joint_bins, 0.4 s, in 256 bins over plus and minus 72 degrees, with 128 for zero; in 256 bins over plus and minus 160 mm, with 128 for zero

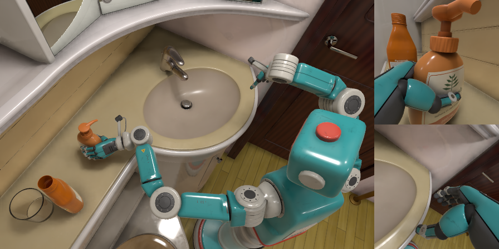R joints 144 7 -95 68 -81 105 -65, 386 -1 1059, 14 27 -95, 60 -78 -14, 48, tips 9 2 82, 14 60 83, 2 60 83, -8 61 80, -18 60 71. L joints 71 75 -55 79 2 -88 142, 375 531 936, 58 68 -46, 62 -73 -30, 35, tips 20 -6 81, 13 -52 83, 2 -51 83, -10 -49 80, -19 -47 72. Torso joints 225. Camera 6 412 1630, 44 -24 -87, -31 -94 10

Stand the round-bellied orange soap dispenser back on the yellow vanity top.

128 128 128 128 128 128 128 195 128 128 128 128 128 128 128 128 128 128 128 128 128 128 128 134 115 130 86 121 145 125 81 128 128 128 128 128 128 128 128 128 128 127 129 128 130 128 128
